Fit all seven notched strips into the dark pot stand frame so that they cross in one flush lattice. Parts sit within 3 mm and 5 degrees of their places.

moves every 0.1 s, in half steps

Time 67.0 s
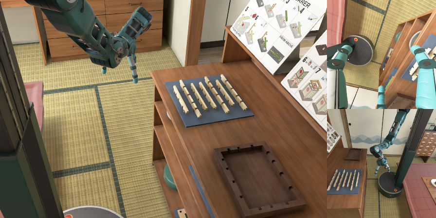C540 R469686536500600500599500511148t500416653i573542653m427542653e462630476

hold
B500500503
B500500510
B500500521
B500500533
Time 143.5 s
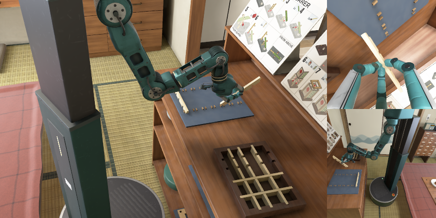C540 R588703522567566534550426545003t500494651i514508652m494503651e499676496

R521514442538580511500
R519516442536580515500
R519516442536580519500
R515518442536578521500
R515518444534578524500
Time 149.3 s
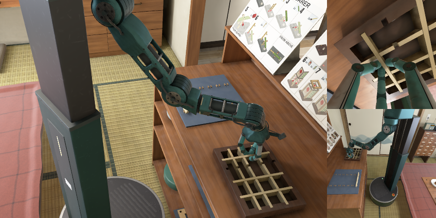C540 R595729464499600497428497431009t500491651i517510652m492505651e520663472

R500464502498496498500t500482500i511506500m485509500
R496458514490478496500t500481500i509505500m484509500
R490464530480454494500t500490501i504503500m491505501
R483472546470434490500t500498501i499500500m497502501
R479478552466424488500t500502501i497498501
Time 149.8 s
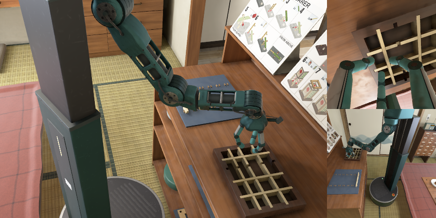C540 R594721467505599487444492417040t500472652i526515652m477513652e517666477

R477482556464420489500i497498500
R477480556464418489500i498499500
R475482556464416489500
R473484554464418487500
R471488554464418487500
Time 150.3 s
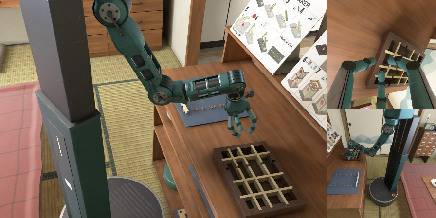C540 R588715483537587469516461409036t500474653i523513652m477513652e506674487

R471490556464418489500
R471492556462418491500
R469496554462418491500
R467498554464418491500
R467498554464418491500
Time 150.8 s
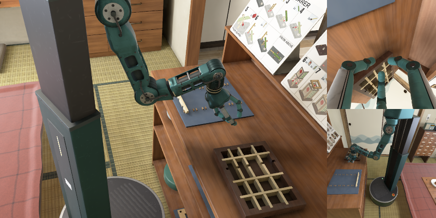C540 R581713497565573481562433459036t500474653i523513652m477513652e492679492

R467498554462418493500
R465500552462418495500
R463500553462418497500
R461502555462418499500
R459504555460418501500
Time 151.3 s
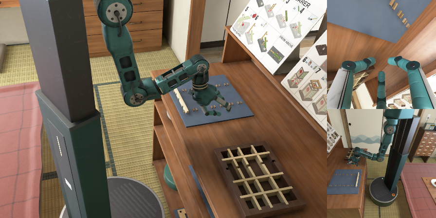C540 R572712512573568509562429532036t500474653i523513652m477513652e481681492

R459504555460416503500
R457504553460418507500
R455506553458420509500
R453510553458420511500
R451514555458420515500
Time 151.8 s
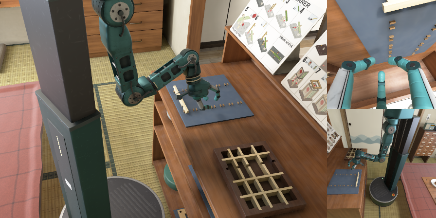C540 R560714526553579530520454587036t500474653i523513652m477513652e478682494

R447518553458420517500
R443520553456420519500
R441520551456422521500
R439518551456424523500
R439518549456424525500
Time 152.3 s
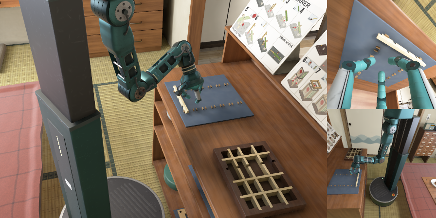C540 R544720540518596520459489590036t500474653i523513652m477513652e481681500

R441518545458430525500
R456518531470450518500
R476516516484472510500
R490512504494488504500
hold
